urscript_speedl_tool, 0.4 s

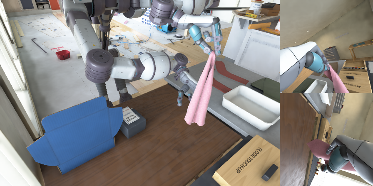R 248 548 614, -39 42 -82, 91 0 -42, 30, tips 21 23 154, 22 93 155, 9 54 92. L 272 245 567, 48 78 -40, -77 59 23, 0, tips 21 -50 154, 25 -68 156, 9 -56 78. Base. Camera 736, 2 61 79, 100 -3 0

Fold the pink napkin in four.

speedl(in_tool([-0.014, 0.032, 0.020, 0.00, 0.00, 0.00]), a=5) # right
rq_move(190) # right
set_thumb([0.000, 0.000, 0.000]) # right
set_index([0.000, 0.000, 0.000]) # right
set_middle([0.000, 0.000, 0.000]) # right
speedl(in_tool([0.000, 0.000, 0.000, 0.00, 0.00, 0.00]), a=5) # left
rq_move(254) # left
set_thumb([0.000, 0.000, 0.000]) # left
set_index([0.000, 0.000, 0.000]) # left
set_middle([0.000, 0.000, 0.000]) # left
set_base([0.000, 0.000, 0.000])
